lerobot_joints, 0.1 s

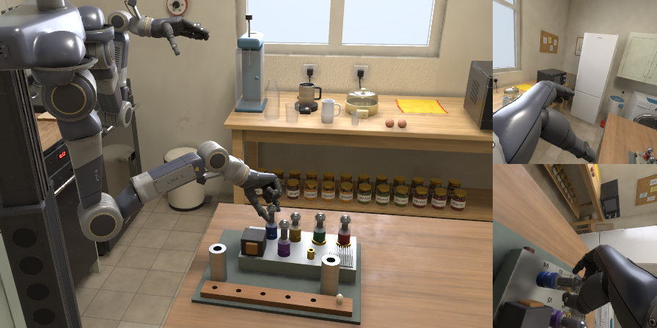R joints -7 7 -8 97 -3 -56 -43, 527 -122 133, 40 -38 -83, 68 73 -1, 24, tips 15 20 124, 15 73 126, 6 43 72, -10 41 64, -22 39 58. L joints 82 39 -14 133 84 -92 42, 365 308 512, 58 -60 -55, -81 -44 -38, 96, tips 15 12 123, 21 -106 124, 4 -106 125, -13 -107 122, -28 -104 102. Torso joints 750. Base. Camera 281 -1220 797, 15 89 -42, 99 -17 -2
{"right_j1.pos": -6.6, "right_j2.pos": 7.2, "right_j3.pos": -8.3, "right_j4.pos": 97.4, "right_j5.pos": -3.1, "right_j6.pos": -56.4, "right_j7.pos": -42.8, "right_grip.pos": 24, "right_thumb_x.pos": 15.4, "right_thumb_y.pos": 19.8, "right_thumb_z.pos": 124.3, "right_index_x.pos": 15.0, "right_index_y.pos": 73.4, "right_index_z.pos": 125.7, "right_middle_x.pos": 6.1, "right_middle_y.pos": 43.3, "right_middle_z.pos": 72.1, "right_ring_x.pos": -10.1, "right_ring_y.pos": 40.5, "right_ring_z.pos": 63.6, "right_little_x.pos": -21.8, "right_little_y.pos": 39.0, "right_little_z.pos": 57.5, "left_j1.pos": 82.0, "left_j2.pos": 38.9, "left_j3.pos": -13.9, "left_j4.pos": 133.3, "left_j5.pos": 83.6, "left_j6.pos": -92.3, "left_j7.pos": 41.9, "left_grip.pos": 100, "left_thumb_x.pos": 15.0, "left_thumb_y.pos": 12.0, "left_thumb_z.pos": 123.1, "left_index_x.pos": 21.1, "left_index_y.pos": -105.6, "left_index_z.pos": 124.2, "left_middle_x.pos": 4.0, "left_middle_y.pos": -106.2, "left_middle_z.pos": 125.3, "left_ring_x.pos": -12.6, "left_ring_y.pos": -106.9, "left_ring_z.pos": 121.5, "left_little_x.pos": -28.2, "left_little_y.pos": -104.4, "left_little_z.pos": 102.2, "t1.pos": 750.3, "forward.pos": 0.0, "left.pos": 0.0, "turn_left.pos": 0.0}

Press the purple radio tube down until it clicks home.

{"right_j1.pos": -6.6, "right_j2.pos": 7.2, "right_j3.pos": -8.3, "right_j4.pos": 97.5, "right_j5.pos": -3.1, "right_j6.pos": -56.5, "right_j7.pos": -42.8, "right_grip.pos": 24, "right_thumb_x.pos": 15.2, "right_thumb_y.pos": 19.7, "right_thumb_z.pos": 124.3, "right_index_x.pos": 15.0, "right_index_y.pos": 74.0, "right_index_z.pos": 125.6, "right_middle_x.pos": 5.8, "right_middle_y.pos": 43.1, "right_middle_z.pos": 73.9, "right_ring_x.pos": -10.1, "right_ring_y.pos": 39.7, "right_ring_z.pos": 65.5, "right_little_x.pos": -20.9, "right_little_y.pos": 38.6, "right_little_z.pos": 59.5, "left_j1.pos": 82.0, "left_j2.pos": 38.8, "left_j3.pos": -13.9, "left_j4.pos": 133.3, "left_j5.pos": 83.6, "left_j6.pos": -92.3, "left_j7.pos": 41.9, "left_grip.pos": 100, "left_thumb_x.pos": 15.0, "left_thumb_y.pos": 12.0, "left_thumb_z.pos": 123.1, "left_index_x.pos": 21.1, "left_index_y.pos": -105.6, "left_index_z.pos": 124.2, "left_middle_x.pos": 4.0, "left_middle_y.pos": -106.2, "left_middle_z.pos": 125.3, "left_ring_x.pos": -12.6, "left_ring_y.pos": -106.9, "left_ring_z.pos": 121.5, "left_little_x.pos": -28.2, "left_little_y.pos": -104.3, "left_little_z.pos": 102.2, "t1.pos": 750.4, "forward.pos": -0.2, "left.pos": -0.1, "turn_left.pos": 0.0}
